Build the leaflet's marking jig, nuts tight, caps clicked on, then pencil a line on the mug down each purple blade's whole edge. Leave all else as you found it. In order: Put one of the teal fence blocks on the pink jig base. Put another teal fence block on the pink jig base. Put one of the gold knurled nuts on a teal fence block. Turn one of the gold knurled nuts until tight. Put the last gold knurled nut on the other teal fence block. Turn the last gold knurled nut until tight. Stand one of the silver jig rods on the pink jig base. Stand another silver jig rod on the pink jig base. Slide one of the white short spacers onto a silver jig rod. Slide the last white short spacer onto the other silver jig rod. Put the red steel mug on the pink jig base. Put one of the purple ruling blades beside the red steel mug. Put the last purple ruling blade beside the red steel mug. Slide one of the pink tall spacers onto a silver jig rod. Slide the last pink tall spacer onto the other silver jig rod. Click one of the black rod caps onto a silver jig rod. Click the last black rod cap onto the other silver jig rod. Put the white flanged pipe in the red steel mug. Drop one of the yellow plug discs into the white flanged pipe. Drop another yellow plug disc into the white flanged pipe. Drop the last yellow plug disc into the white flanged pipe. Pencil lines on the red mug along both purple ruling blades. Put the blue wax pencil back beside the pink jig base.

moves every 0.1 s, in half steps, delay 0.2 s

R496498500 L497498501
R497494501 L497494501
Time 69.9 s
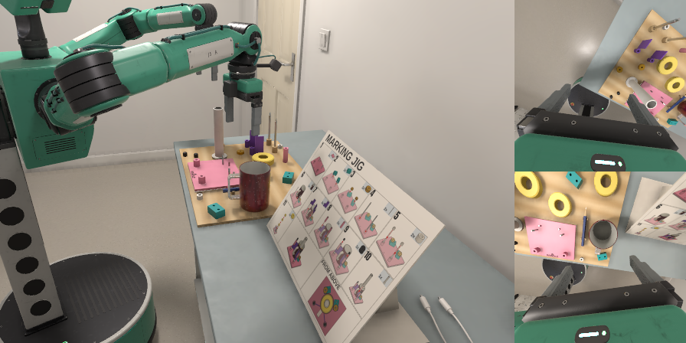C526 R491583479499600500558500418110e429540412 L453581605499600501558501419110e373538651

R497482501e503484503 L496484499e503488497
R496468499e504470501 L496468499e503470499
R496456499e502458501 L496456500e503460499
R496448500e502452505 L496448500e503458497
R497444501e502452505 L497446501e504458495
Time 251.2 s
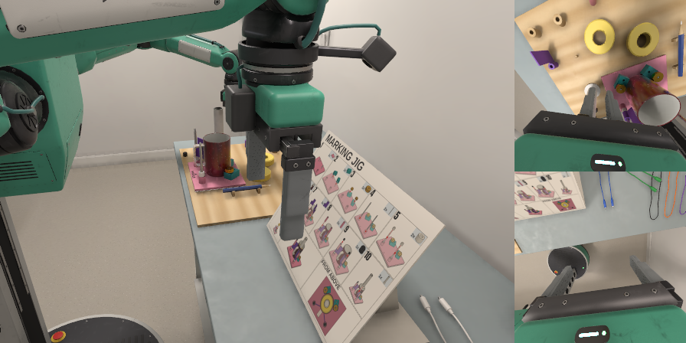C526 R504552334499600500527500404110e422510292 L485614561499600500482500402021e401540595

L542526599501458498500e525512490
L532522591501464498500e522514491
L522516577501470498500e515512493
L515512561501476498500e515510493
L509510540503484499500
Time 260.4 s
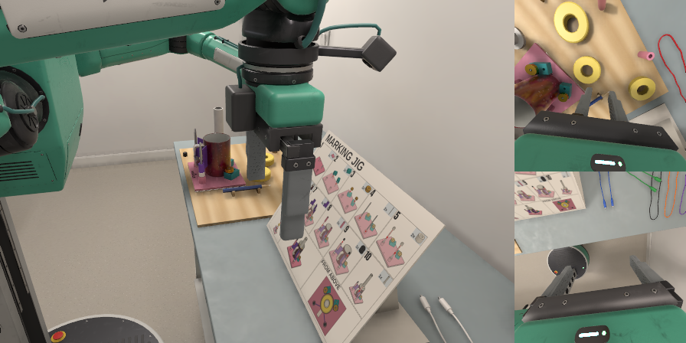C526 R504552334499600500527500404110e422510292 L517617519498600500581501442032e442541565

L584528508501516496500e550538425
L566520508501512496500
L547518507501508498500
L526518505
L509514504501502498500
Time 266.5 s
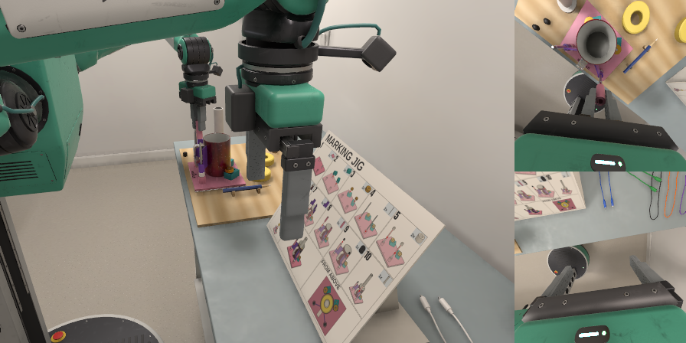C526 R504552334499600500527500404110e422510292 L459597508500600501571501430017e412526587

L497544503
L497552501
L497558501e511524500
L497560501
L497546501
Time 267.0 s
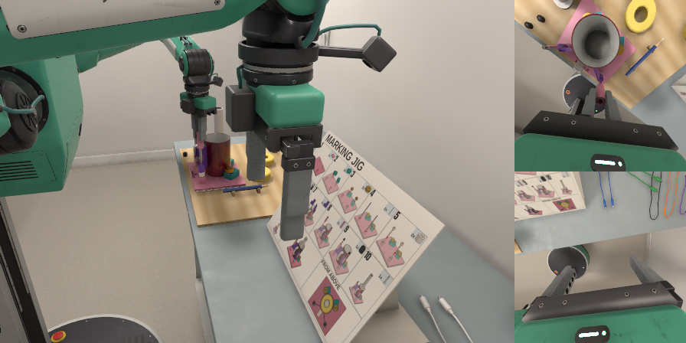C526 R504552334499600500527500404110e422510292 L459608508499600501571501430017e415532587

L497530501
L497514501
hold
hold
hold
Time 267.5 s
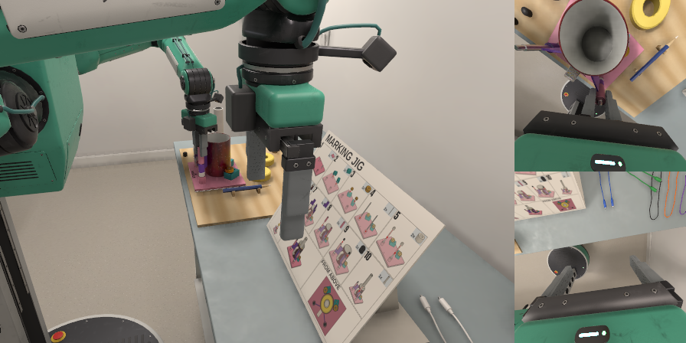C526 R504552334499600500527500404110e422510292 L459617508500600500571501430017e416536587

L497500501500500500513
hold
hold
L497498501
L497486501
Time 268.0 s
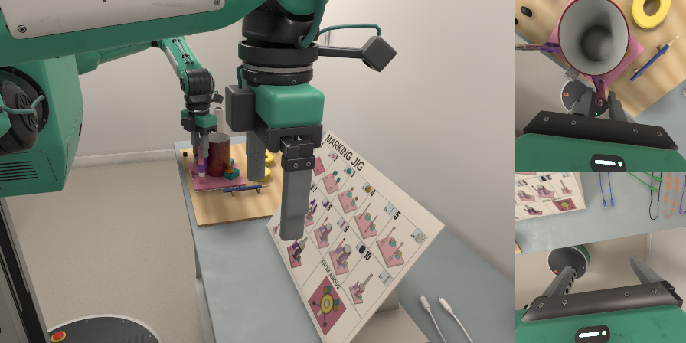C526 R504552334499600500527500404110e422510292 L458617508500600501571501430030e416536587

L497464501
L499450502
L501446503500502500503
L507456509500504500500e491476501
L520472516500504500500e492482503
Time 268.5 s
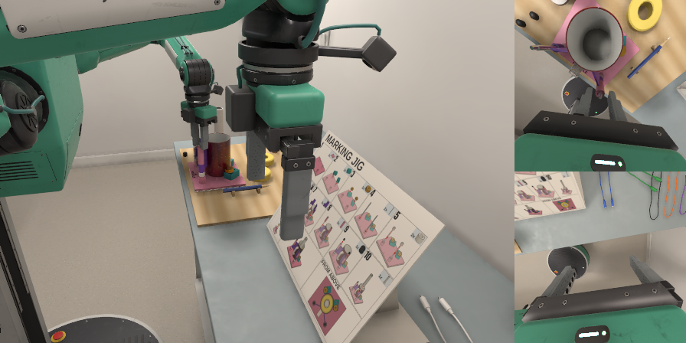C526 R504552334499600500527500404110e422510292 L459608509500600501571501429033e415532587

L528488523500506500500
L531496525500508500500
L541502533500510500500
L560506546500512500500
L577510557500516500500e510510497
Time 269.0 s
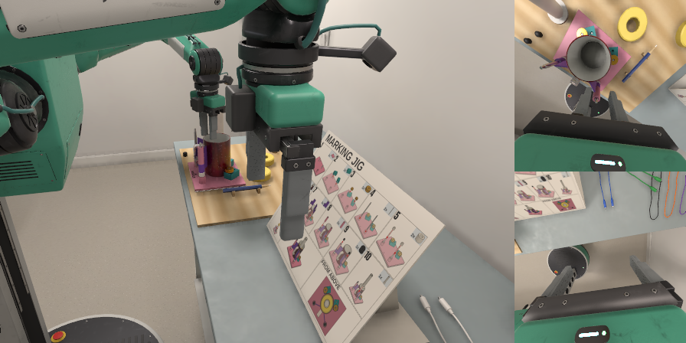C526 R504552334499600500527500404110e422510292 L468604515500600501566501424033e413530588

L587514565500520500500e515508493
L592518567501520498500e524514488
L594526568501520498500e529522485
L592532567501522498500e535526481
L590536566501522498500e541528475
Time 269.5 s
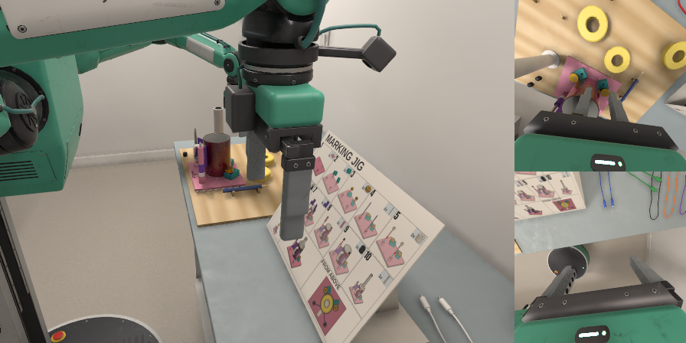C526 R504552334499600500527500404110e422510292 L492610532499600500551501414033e418534585

L589540566501520498500e545530470
L587542563501518498500e549536465
L581538558501518498500e551538462
L571534550501516498500e550534459
L559528542501514498500e541526460
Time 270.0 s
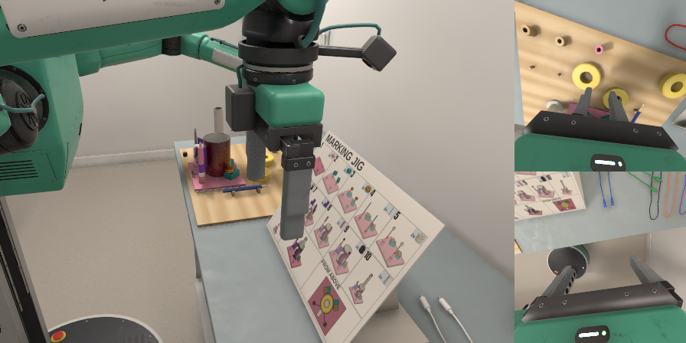C526 R504552334499600500527500404110e422510292 L516620549499600500534501406033e430543577

L545520534501510498500
L528518521501506498500
L514514509
L503510503501502498500
L499504502
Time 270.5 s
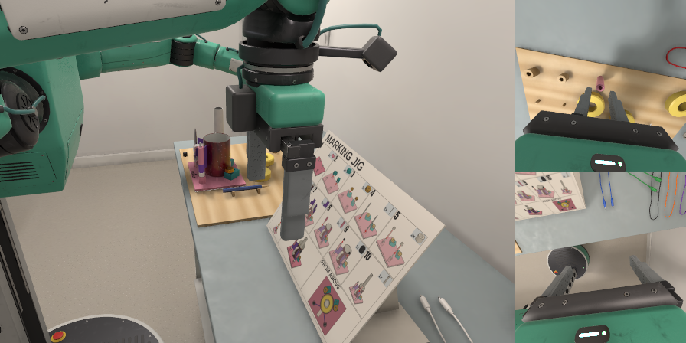C526 R504552334499600500527500404110e422510292 L528627557499600500526500404033e438549570

hold
hold
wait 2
L496514500
L496530500
L498538499
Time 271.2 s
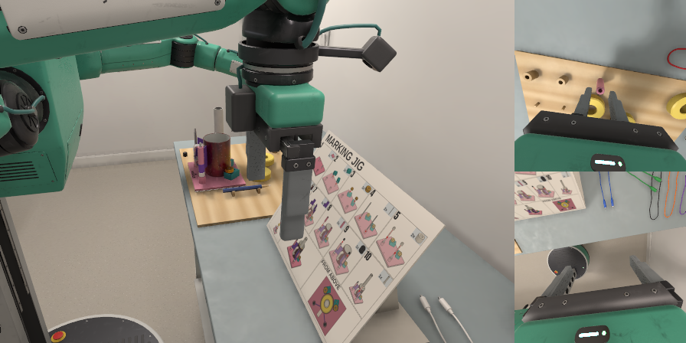C526 R504552334499600500527500404110e422510292 L528628557500600500526500403033e438550570

L498532499
L497524501
L497512501
hold
L497500501
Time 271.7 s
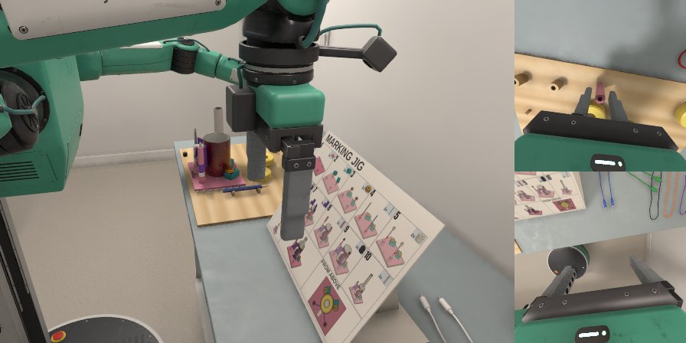C526 R504552334499600500527500404110e422510292 L528636557500600500526500403033e439554569

L497500501502500501476
hold
hold
hold
hold
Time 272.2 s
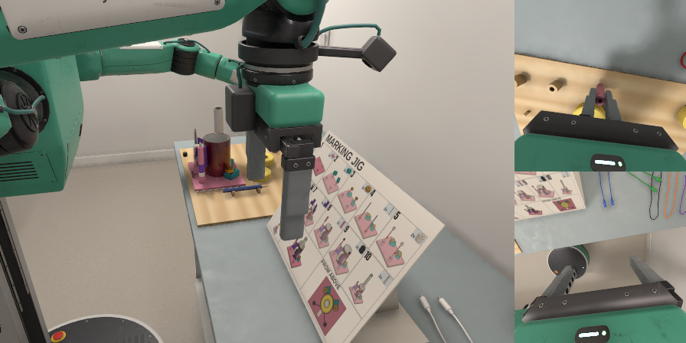C526 R504552334499600500527500404110e422510292 L528637557499600501526501403017e439554568

hold
L497476501
L496454500
L490452498e493472508
L480462497498504499500e488472515
L468470494498508499500e478480524
L454472491500512500500e469484531
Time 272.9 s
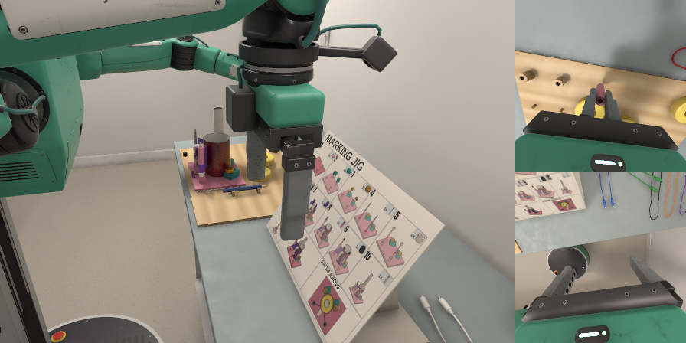C526 R504552334499600500527500404110e422510292 L526629557500600501525501403017e437548571

L430464486500518500500e454472542
L407456480500522500500
L393450477499526502500
L388446475499530502500
L386446474499530502500e424472544
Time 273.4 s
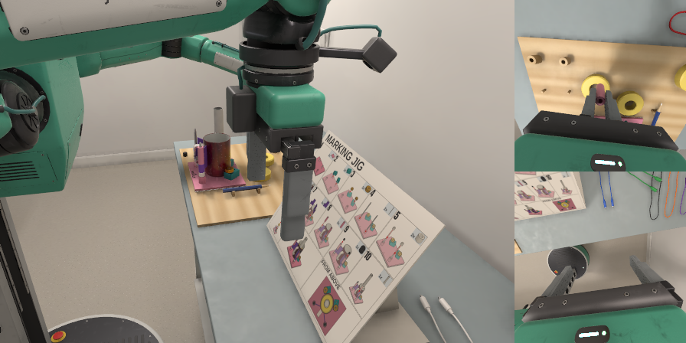C526 R504552334499600500527501404110e422510292 L509619552501600501510501400017e421541585

L386446474499528502500e424470537
L386446474499528502500e423480535
L386448474499530502500e425486529
L393452477499528502500e431490523
L405458479499524504500e440490518
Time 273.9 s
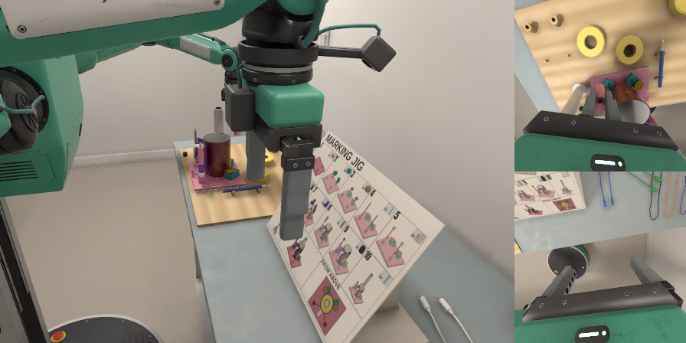C526 R504551334499600500527501404110e422510292 L478605545501600501482501402017e398534595

L425464484499520502500
L439472486499516502500
L455482489499510502500
L464490493501508503500
L468496494500508500500
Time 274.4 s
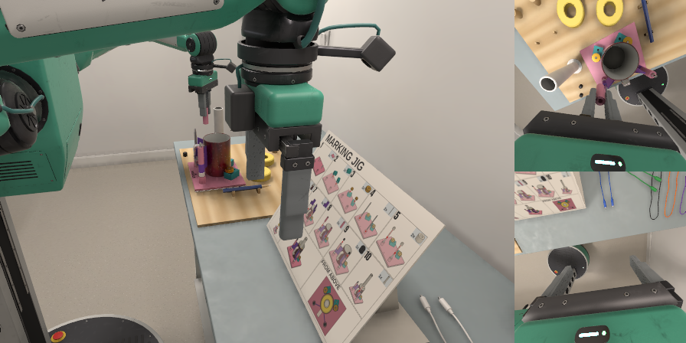C526 R504552334499600500527500404110e423510292 L457595539500600500463500407017e384533599

L471500493500508500500
L480506497
L494512500
L498510499
hold
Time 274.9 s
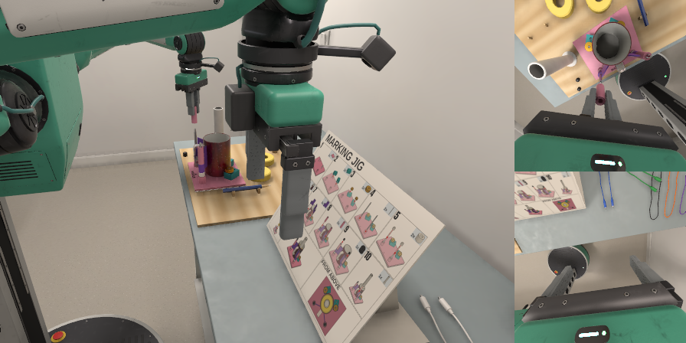C526 R504551334499600500527500404110e423510292 L450595538500600501458501409017e381535600

L497500501
hold
L497502501
L498514499
L500530500
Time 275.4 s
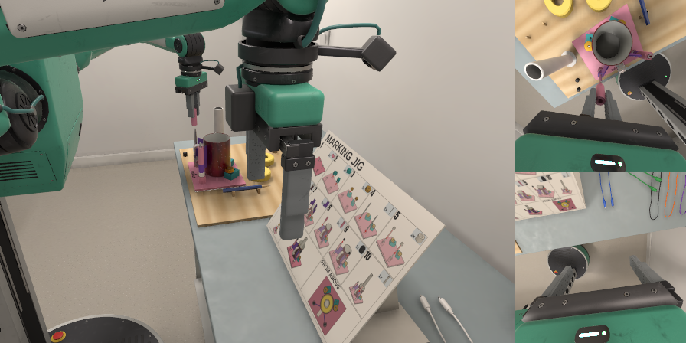C526 R504551334499600500527500404110e423510292 L450596538500600501458501409017e381535600

L500544500
L498552499
L497558501e506514502
L497558501e511512498
L498546499
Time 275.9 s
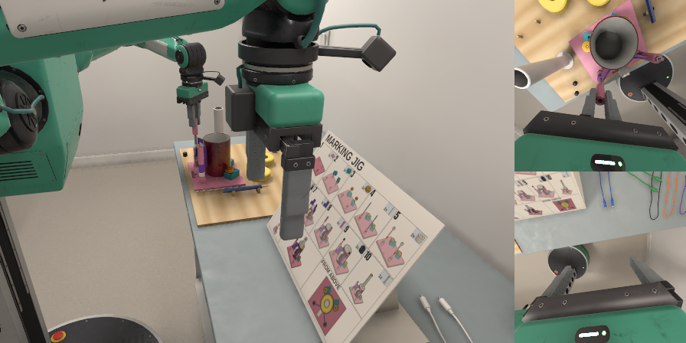C526 R504552334499600500527500404110e423510292 L450607538499600501458500409017e383539600

L498532499
L497514501
hold
L497500501
hold
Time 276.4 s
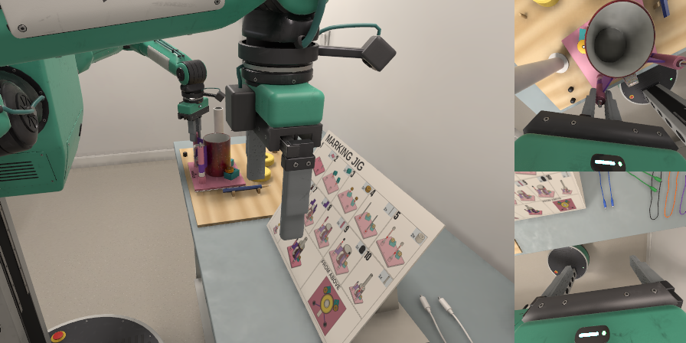C526 R504552334499600500527500404110e423510292 L450617538500600501458500409017e384541600

L498500499500500500513
hold
hold
hold
L497494501
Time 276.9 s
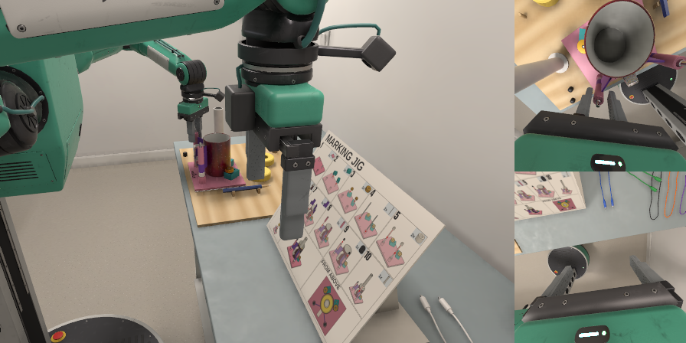C526 R504552334499600500527500404110e423510292 L450617538500600501458500409030e385541600

L497474501
L497452501
L497440501
L496440505498498499500
L494462521498488499500
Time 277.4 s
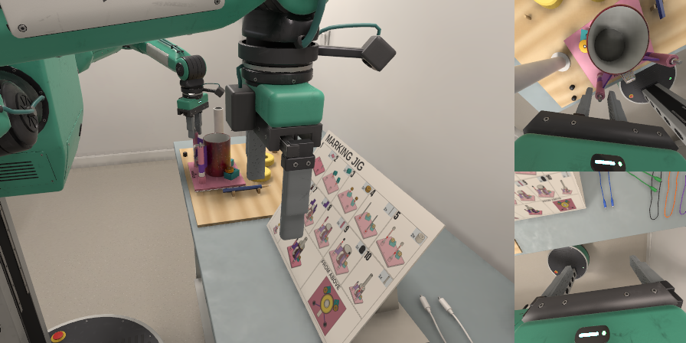C526 R504551334499600500527500404110e423510292 L450610538500600501458500409030e383539600

L491488540500478500500
L491504548500474500500e466502504
L491510546500474500500
L490518537500478500500
L491530529500482500500
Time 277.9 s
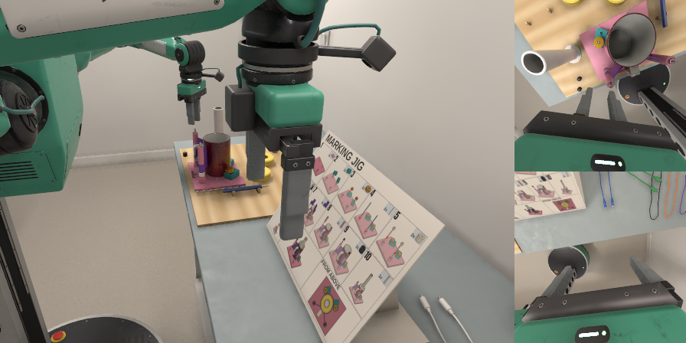C526 R504551335499600500527500404110e423510292 L449604546500600500473500404030e374539601

L492550538500478500500
L489570551500470500500
L487580557500468500500
L488580553500470500500
L492572533500480500500
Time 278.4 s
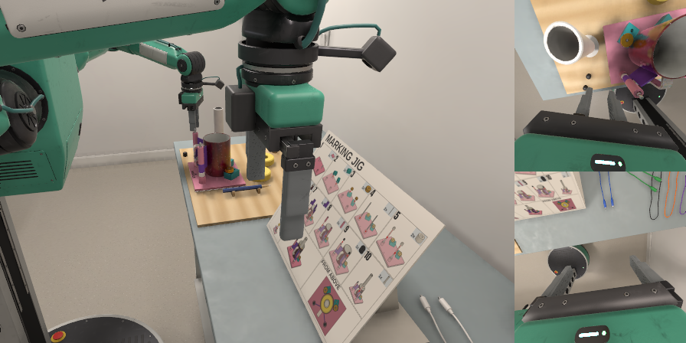C526 R504552334499600500527500404110e423510292 L447618558500600500497500400030e367544602

L498560512
L499540502
L498524499e513500501
Le506498502
L497500501
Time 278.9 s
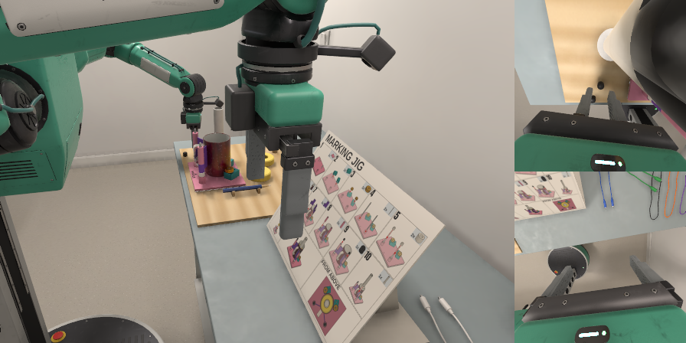C526 R504552335499600500527500404110e423510292 L446634563499600499509499400030e367548602

hold
hold
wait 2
L499500497
hold
hold
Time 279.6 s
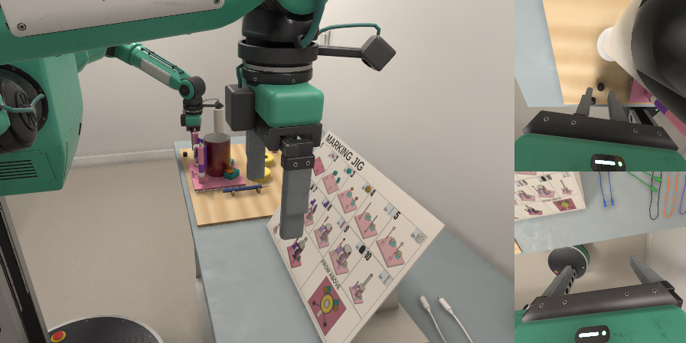C526 R504551335499600500527500404110e423510292 L446635563499600499509499400030e367548602

hold
L500512500
L500526500
L498532499
L499528497501500498500
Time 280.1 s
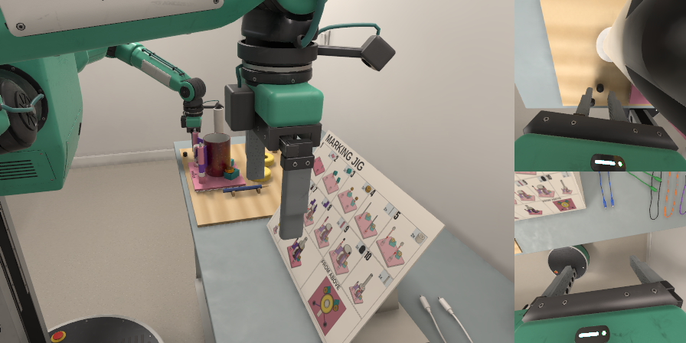C526 R504551334499600500527500404110e423510292 L446638563499600499509499400030e369548602

L499520497
L498512499
hold
hold
L499498502500498500479
